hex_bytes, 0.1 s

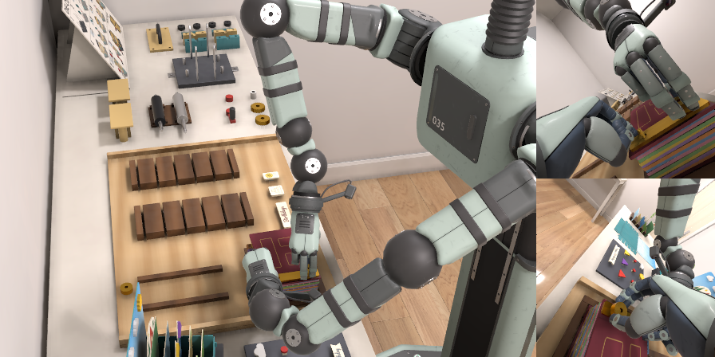R 84 1003 1034, 0 100 0, -12 0 -99, 16, tips 13 25 104, 20 52 105, 6 55 105, -8 36 47. L 2 1012 1037, 8 80 60, 31 55 -78, 0, tips 18 -37 68, 16 -33 101, 5 -36 63, -8 -34 56. Base. Camera 1087, 0 60 80, 100 -1 0

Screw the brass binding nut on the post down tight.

8028078007FB802873FB68008008008008008008008008008008008008018047FD800800800FFF800800800800800800800800800800800800800800800
